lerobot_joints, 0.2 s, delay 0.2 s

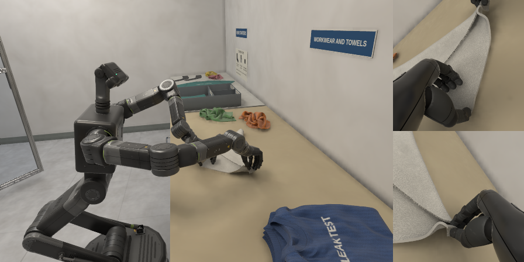R joints 105 38 -99 69 100 -41 -7, 705 -190 849, 12 8 -99, 81 56 14, 0, tips 15 37 125, 21 51 126, 4 52 126, -12 47 122, -28 49 109. L joints 121 4 -116 100 64 -71 108, 525 -53 817, 5 0 -100, -100 -6 -5, 44, tips 14 -17 124, 21 -76 126, 4 -77 125, -13 -77 121, -27 -79 109. Torso joints 164. Base. Camera 371 -1199 1458, 9 92 -37, 99 -12 -6
{"right_j1.pos": 105.3, "right_j2.pos": 38.3, "right_j3.pos": -98.6, "right_j4.pos": 69.0, "right_j5.pos": 100.0, "right_j6.pos": -40.6, "right_j7.pos": -6.8, "right_grip.pos": 0, "right_thumb_x.pos": 14.8, "right_thumb_y.pos": 36.8, "right_thumb_z.pos": 124.7, "right_index_x.pos": 20.9, "right_index_y.pos": 51.4, "right_index_z.pos": 125.9, "right_middle_x.pos": 4.3, "right_middle_y.pos": 52.3, "right_middle_z.pos": 125.9, "right_ring_x.pos": -12.4, "right_ring_y.pos": 47.0, "right_ring_z.pos": 121.8, "right_little_x.pos": -27.8, "right_little_y.pos": 49.3, "right_little_z.pos": 109.3, "left_j1.pos": 120.7, "left_j2.pos": 4.2, "left_j3.pos": -115.7, "left_j4.pos": 100.1, "left_j5.pos": 64.2, "left_j6.pos": -70.8, "left_j7.pos": 108.2, "left_grip.pos": 46, "left_thumb_x.pos": 14.4, "left_thumb_y.pos": -17.1, "left_thumb_z.pos": 124.2, "left_index_x.pos": 20.9, "left_index_y.pos": -76.3, "left_index_z.pos": 125.6, "left_middle_x.pos": 3.7, "left_middle_y.pos": -76.8, "left_middle_z.pos": 125.4, "left_ring_x.pos": -12.9, "left_ring_y.pos": -77.2, "left_ring_z.pos": 121.5, "left_little_x.pos": -27.3, "left_little_y.pos": -78.6, "left_little_z.pos": 109.1, "t1.pos": 164.5, "forward.pos": 0.0, "left.pos": 0.0, "turn_left.pos": 0.0}

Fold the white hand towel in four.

{"right_j1.pos": 105.3, "right_j2.pos": 38.1, "right_j3.pos": -98.5, "right_j4.pos": 68.7, "right_j5.pos": 100.1, "right_j6.pos": -40.8, "right_j7.pos": -7.0, "right_grip.pos": 0, "right_thumb_x.pos": 19.2, "right_thumb_y.pos": 73.2, "right_thumb_z.pos": 105.3, "right_index_x.pos": 19.0, "right_index_y.pos": 30.1, "right_index_z.pos": 115.6, "right_middle_x.pos": 4.9, "right_middle_y.pos": 40.9, "right_middle_z.pos": 119.8, "right_ring_x.pos": -12.3, "right_ring_y.pos": 47.5, "right_ring_z.pos": 121.7, "right_little_x.pos": -27.7, "right_little_y.pos": 49.3, "right_little_z.pos": 109.3, "left_j1.pos": 120.6, "left_j2.pos": 4.0, "left_j3.pos": -116.5, "left_j4.pos": 100.0, "left_j5.pos": 63.9, "left_j6.pos": -70.4, "left_j7.pos": 108.6, "left_grip.pos": 44, "left_thumb_x.pos": 15.5, "left_thumb_y.pos": -17.8, "left_thumb_z.pos": 124.2, "left_index_x.pos": 20.9, "left_index_y.pos": -74.2, "left_index_z.pos": 125.6, "left_middle_x.pos": 3.7, "left_middle_y.pos": -74.8, "left_middle_z.pos": 125.3, "left_ring_x.pos": -13.0, "left_ring_y.pos": -75.1, "left_ring_z.pos": 121.5, "left_little_x.pos": -27.3, "left_little_y.pos": -76.6, "left_little_z.pos": 109.1, "t1.pos": 163.7, "forward.pos": 0.0, "left.pos": 0.0, "turn_left.pos": 0.0}
